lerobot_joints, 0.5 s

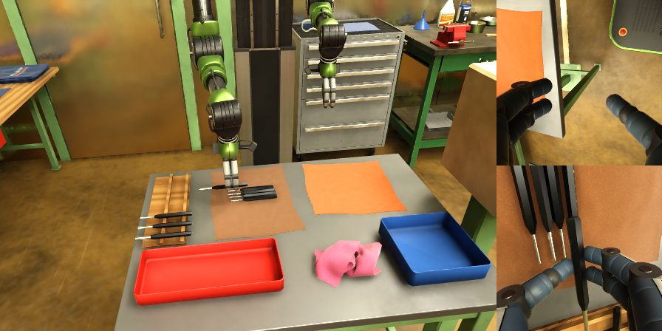R joints -14 13 70 2 -107 6, 521 -111 911, 28 4 -96, 95 14 28, 8, tips 0 -13 144, 12 12 147, -12 12 146. L joints 0 -49 137 0 -109 0, 169 222 1019, 32 0 -95, -95 0 -32, 55, tips 0 37 146, 12 -36 147, -12 -36 147. Torso joints 838. Base. Camera 1425 -12 1560, -84 -4 -54, -3 100 -4
{"right_j1.pos": -14.0, "right_j2.pos": 13.3, "right_j3.pos": 70.0, "right_j4.pos": 2.2, "right_j5.pos": -106.7, "right_j6.pos": 6.0, "right_grip.pos": 7, "right_thumb_x.pos": 0.0, "right_thumb_y.pos": -13.4, "right_thumb_z.pos": 144.4, "right_index_x.pos": 11.5, "right_index_y.pos": 11.7, "right_index_z.pos": 146.5, "right_middle_x.pos": -11.5, "right_middle_y.pos": 12.2, "right_middle_z.pos": 146.2, "left_j1.pos": 0.3, "left_j2.pos": -48.9, "left_j3.pos": 136.5, "left_j4.pos": -0.4, "left_j5.pos": -108.8, "left_j6.pos": -0.3, "left_grip.pos": 44, "left_thumb_x.pos": 0.0, "left_thumb_y.pos": 36.6, "left_thumb_z.pos": 145.6, "left_index_x.pos": 11.5, "left_index_y.pos": -35.6, "left_index_z.pos": 147.1, "left_middle_x.pos": -11.5, "left_middle_y.pos": -35.6, "left_middle_z.pos": 147.1, "t1.pos": 837.5, "forward.pos": 0.0, "left.pos": 0.0, "turn_left.pos": 0.0}

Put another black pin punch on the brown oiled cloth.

{"right_j1.pos": -24.0, "right_j2.pos": 15.7, "right_j3.pos": 63.7, "right_j4.pos": 6.8, "right_j5.pos": -104.2, "right_j6.pos": 15.4, "right_grip.pos": 0, "right_thumb_x.pos": 0.0, "right_thumb_y.pos": 0.4, "right_thumb_z.pos": 138.5, "right_index_x.pos": 11.5, "right_index_y.pos": -0.3, "right_index_z.pos": 141.4, "right_middle_x.pos": -11.5, "right_middle_y.pos": 0.5, "right_middle_z.pos": 141.6, "left_j1.pos": 0.2, "left_j2.pos": -48.9, "left_j3.pos": 136.5, "left_j4.pos": -0.4, "left_j5.pos": -108.8, "left_j6.pos": -0.3, "left_grip.pos": 44, "left_thumb_x.pos": 0.0, "left_thumb_y.pos": 36.8, "left_thumb_z.pos": 145.6, "left_index_x.pos": 11.5, "left_index_y.pos": -36.1, "left_index_z.pos": 147.0, "left_middle_x.pos": -11.5, "left_middle_y.pos": -36.1, "left_middle_z.pos": 147.0, "t1.pos": 837.6, "forward.pos": 0.0, "left.pos": 0.0, "turn_left.pos": 0.0}
